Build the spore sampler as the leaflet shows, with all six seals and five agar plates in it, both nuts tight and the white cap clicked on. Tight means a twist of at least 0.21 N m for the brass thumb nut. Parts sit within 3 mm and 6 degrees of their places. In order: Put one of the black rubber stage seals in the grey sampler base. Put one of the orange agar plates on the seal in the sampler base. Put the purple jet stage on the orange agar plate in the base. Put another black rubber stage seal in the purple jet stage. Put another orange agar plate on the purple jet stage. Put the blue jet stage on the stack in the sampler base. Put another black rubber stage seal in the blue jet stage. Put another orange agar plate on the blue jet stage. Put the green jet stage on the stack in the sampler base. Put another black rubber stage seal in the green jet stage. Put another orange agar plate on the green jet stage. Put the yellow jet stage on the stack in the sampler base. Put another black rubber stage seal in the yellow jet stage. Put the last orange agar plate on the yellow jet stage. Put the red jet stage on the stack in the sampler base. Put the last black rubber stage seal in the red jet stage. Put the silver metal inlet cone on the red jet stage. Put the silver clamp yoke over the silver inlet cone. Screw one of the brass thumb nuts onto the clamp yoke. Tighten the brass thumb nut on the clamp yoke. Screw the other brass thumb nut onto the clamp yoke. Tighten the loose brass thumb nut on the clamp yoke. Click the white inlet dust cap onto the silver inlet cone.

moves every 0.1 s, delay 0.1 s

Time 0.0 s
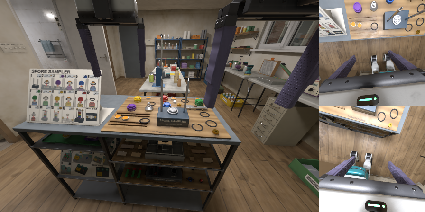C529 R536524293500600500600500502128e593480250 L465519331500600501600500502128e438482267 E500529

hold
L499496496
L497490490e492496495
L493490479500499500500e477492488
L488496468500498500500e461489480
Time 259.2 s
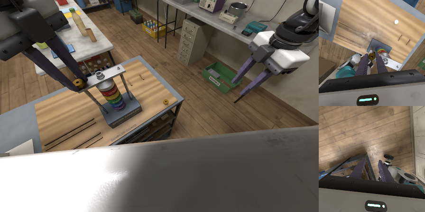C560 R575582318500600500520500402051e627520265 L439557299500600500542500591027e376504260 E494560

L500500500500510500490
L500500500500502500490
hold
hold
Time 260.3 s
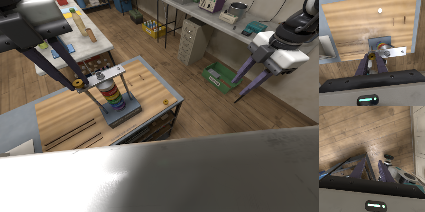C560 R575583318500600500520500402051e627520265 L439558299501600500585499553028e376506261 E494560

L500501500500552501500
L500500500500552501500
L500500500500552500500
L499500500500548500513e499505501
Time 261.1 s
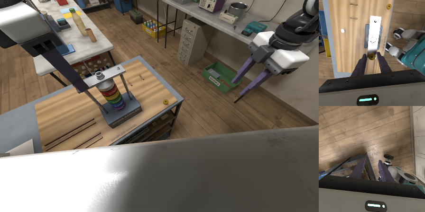C560 R575583318500600500520500402051e627520265 L439558299500600500577500437040e376511263 E494560

hold
hold
L500491500
L503481500500498500500
L512479500500492500500
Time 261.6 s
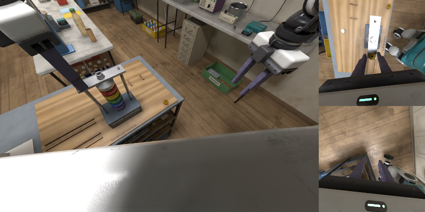C560 R575583318500600500520500402051e627520265 L439556299500600500577500436040e376510263 E494560

L522482501500484500500
L535489502500474500500
L544497503500467500500e530478520
L547506505500464500500e533480520
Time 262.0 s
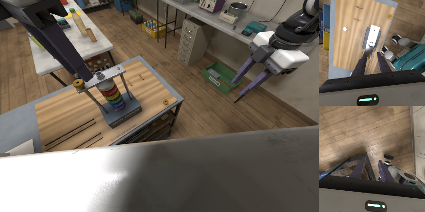C560 R575583318500600500520500402051e627520265 L448548300500600500590500457040e383504269 E494560

L546515506500464500500e533487520
L543524508500465499500e531493519
L539530511501466499500
L534534512501467499500
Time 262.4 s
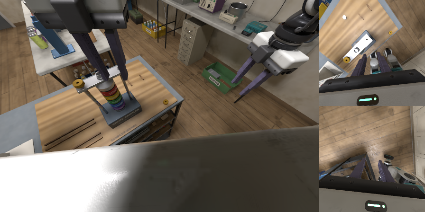C560 R575583318500600500520500402051e627520265 L468555303499600499599501510040e398497278 E494560

L532537513500467499500
L530539515500467499500
L528540515501468499500
L527540515501468499500e528510513
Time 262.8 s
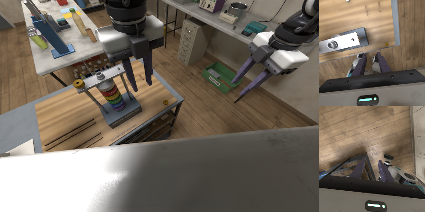C560 R575583318500600500520500402051e627520265 L483571309499600499582501558040e412500287 E494560

L527541515501468499500e529511512
L527541515501468499500
L525541515501469499500
L523539514501471499500
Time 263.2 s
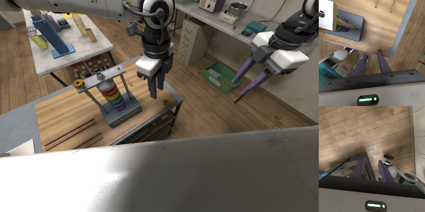C560 R575583318500600500520500402051e627520265 L495589315499600500544501590040e425505293 E494560

L521536512501474500500
L514529508501483500500
L507520504501492499500
L501510502
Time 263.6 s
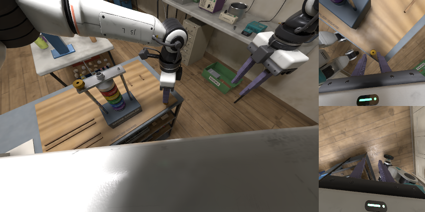C560 R575583318500600500520500402051e627520265 L504604320499600500509500600040e437513296 E494560

L500503501
hold
L500500500500500500500
hold
hold
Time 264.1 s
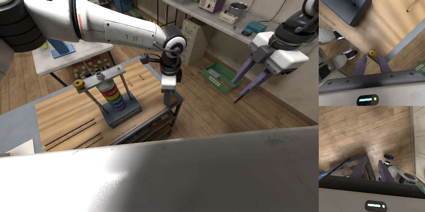C560 R575583318500600500520500402051e627520265 L504606321500600500506500600040e437515296 E494560

L500506501
L499512501
L499517501
L500517501
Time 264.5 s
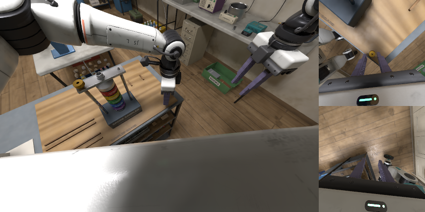C560 R575583318500600500520500402051e627521265 L504610321500600500507500600040e437516296 E494560

L501514501
L500509500
L500504500
hold
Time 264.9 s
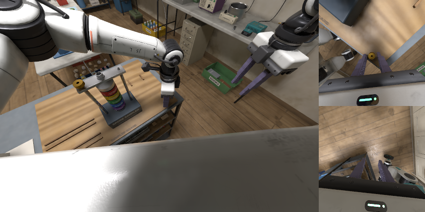C560 R575583318500600500520500402051e627520265 L504615321500600500507500600040e438520297 E494560

hold
L500500500500500500481
hold
hold
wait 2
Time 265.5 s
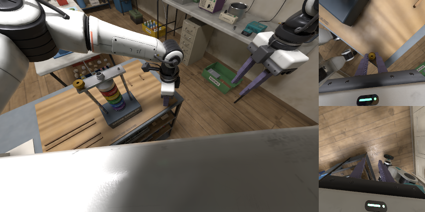C560 R575583318500600500520500402051e627520265 L504615321500600500506500600027e438520297 E494560

hold
L499489500500496500493
L497477500500489500500
L493465499500478500504e491475495
L490456499500468500500e488468492
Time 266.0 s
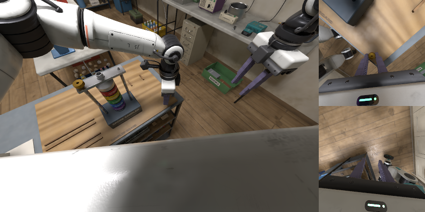C560 R575583318500600500520500402051e627520265 L504612321500600501502499600027e437517297 E494560

L488452499500462500500e487466490
L487452498499461500500e488467488
L487453499499460500500
L487454499499460501500
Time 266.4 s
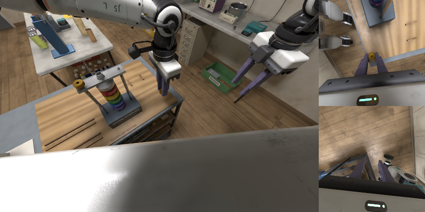C560 R575583318500600500520500402051e627520265 L498590321500600501447500585027e431502292 E494560

L486454498500460501500
L485455499500460500500
L484455499500460500500
L484455499499460500500
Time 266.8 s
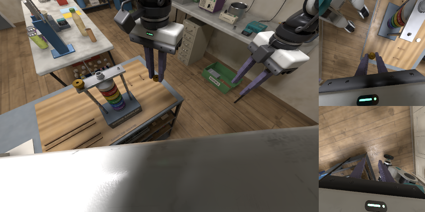C560 R575583318500600500520500402051e627520265 L493572320500600501411500545027e426489285 E494560

L483455498499461501500e495474478
L480456498500461501500
L477459498500460501500
L473464498500460500500
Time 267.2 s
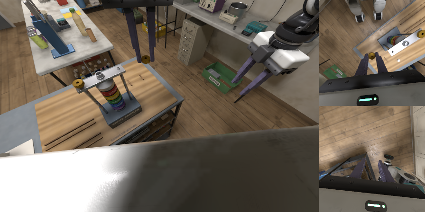C560 R575583318500600500520500402051e627520265 L485551319500600500401500485027e423478275 E494560

L469472497500460500500
L466481496499461500500
L468494497499467501500e485491482
L473505498500474501500e488494486
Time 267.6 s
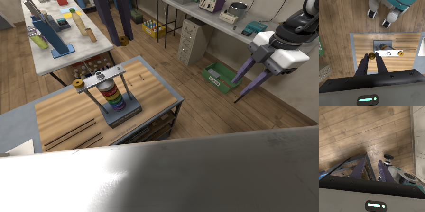C560 R575582318500600500520500402051e627520265 L471536318501600500434500425027e416471266 E494560

L484512498500484501500e491498493
L494515499500494500500e495501499
L498510500
L500503501500500500500
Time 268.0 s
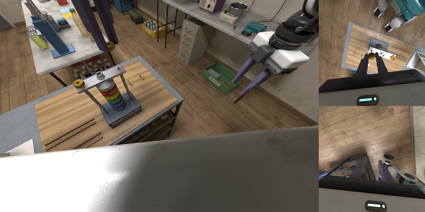C560 R575583318500600500520500402051e627520265 L463541317500600500456500410027e412470262 E494560

L500500500
hold
hold
hold
L500507500
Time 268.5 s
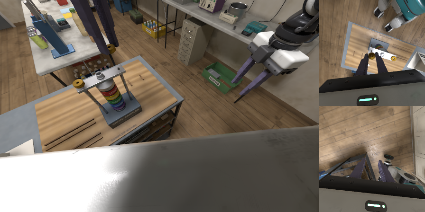C560 R575583318500600500520500402051e627520265 L463542317500600500456500410027e412470262 E494560

L500516500
L500523501
L500525501
L500521500
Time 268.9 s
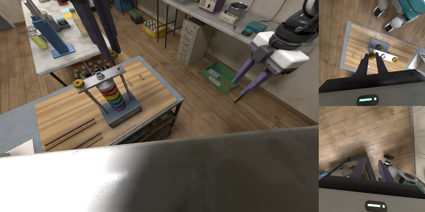C560 R575583318500600500520500402051e627520265 L463548317500600500456500410027e411472263 E494560

L500514499
L500509500
L500506500
L500503500
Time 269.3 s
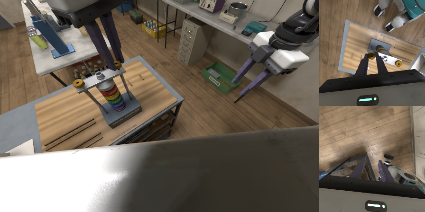C560 R575583318500600500520500402051e627520265 L463555317500600500456500410027e410473265 E494560

hold
hold
L500501500500524500500
L500502500500549500500
L500501500499557500500e489515510
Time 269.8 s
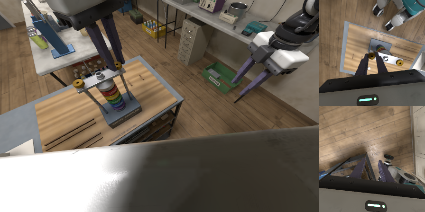C560 R575583318500600500520500402051e627520265 L463555317500600500443500418027e409475266 E494560

L500501500499558500500
L500501500500558500500
L500501500500558500500
L500501500500558500500e492514508
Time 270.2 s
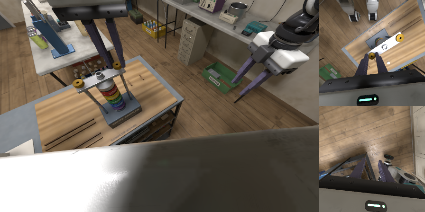C560 R575583318500600500520500402051e627520265 L463555317500600500402499480027e404481270 E494560

L500501500500558499500
L500501500500558500500
L500501500499558500500e496513507
L500501500499558500500
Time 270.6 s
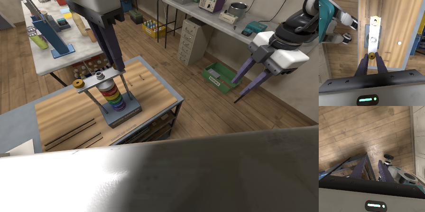C560 R575583318500600500520500402051e627520265 L463556317500600501430499572027e401488274 E494560

L500501500500558500500
L500501500500558500500e496513507
L500501500499557500500
L500501500499557500500e498512506
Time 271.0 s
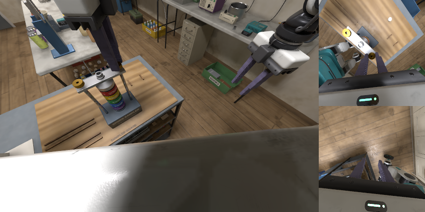C560 R575582318500600500520500402051e627520265 L463556317500600501512499599027e399494277 E494560

L500501500500558500500
L500501500500558500500
L500501500499557500500e499510505
L500501500499557500500
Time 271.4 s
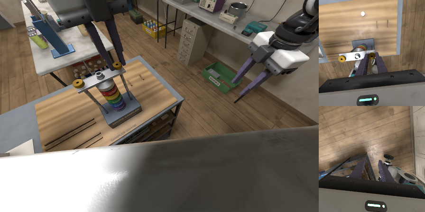C560 R575583318500600500520500402051e627520265 L463556317500600501578500562027e398499280 E494560

L500501500500558500500
L500501500500558500500e500510504
L500501500500553500510
L500501500500533500508
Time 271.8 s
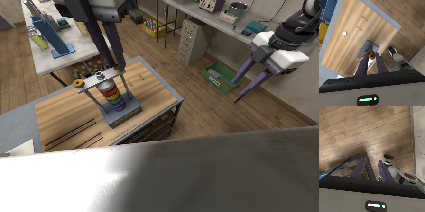C560 R575583318500600500520500402051e627520265 L463556317500600500595500469027e398504282 E494560

hold
L500501500500502500500
L500500500500496500500
L500500500500476500500
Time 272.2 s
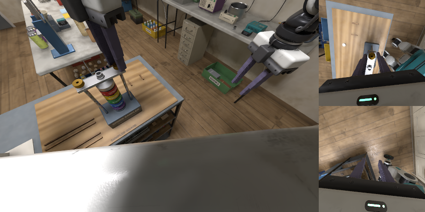C560 R575582318500600500520500402051e627520265 L463556317500600500582500442037e398505282 E494560

L500500500500456500500e500490496
L500500500500448500500
L500500500500446500500
L500501500500446500500
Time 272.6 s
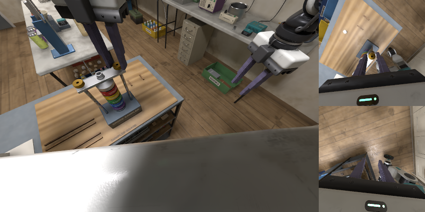C560 R575582318500600500520500402051e627520265 L463556317500600500599500484035e398502281 E494560

L500501500500446500500e501489495
L500500500500446500500
L500500500500446500500
L500500500500446500500e501488494
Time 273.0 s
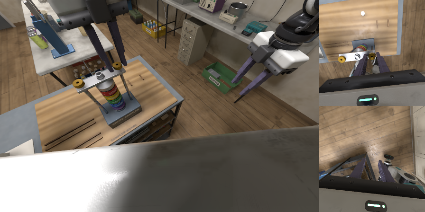C560 R575583318500600500520500402051e627520265 L463556317500600500572500570035e398498279 E494560

L500500500500447500500
L500500499500447500500
L500501500501446500500e503488494
L500501500501446500500
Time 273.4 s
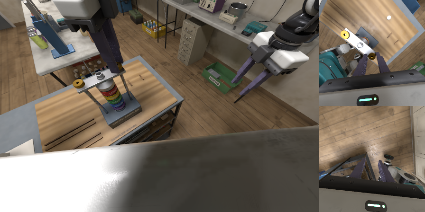C560 R575583318500600500520500402051e627520265 L463557317500600500497500600035e399494277 E494560

L501500500500446500500
L501500500500446500500e505487493
L500500500500446500500
L500500500500446500500
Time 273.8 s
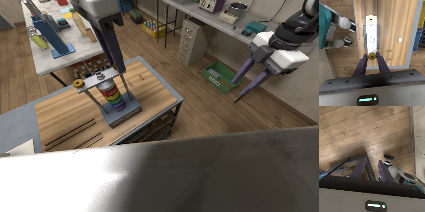C560 R575583318500600500520500402051e627520265 L463557317499600500424500565035e401488274 E494560

L500501500500446500500e506486492
L500501500501447500500
L500500500501447500500
L500500500500446500500e510485491
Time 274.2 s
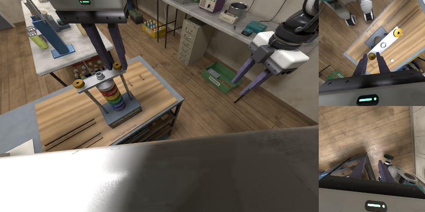C560 R575583318500600500520500402051e627520265 L463557317500600500401500488035e404482271 E494560

L500500500500446500500
L500500500500446500500
L500501499500446500500
L500500500500446500500e507493495
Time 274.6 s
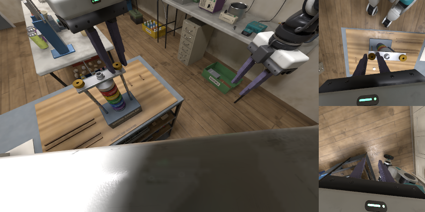C560 R575583318500600500520500402051e627520265 L463557317500600500442500418035e408476267 E494560

L500500500500447500500
L500501500500447500500
L500501499499450500489
L500500500500469500500
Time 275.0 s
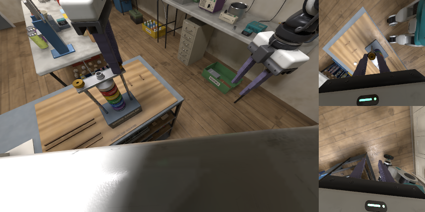C560 R575583318500600500520500402051e627520265 L463557317500600500521500402035e413471264 E494560

L500500501500490500500
L500500500
L500500500500500500500
hold
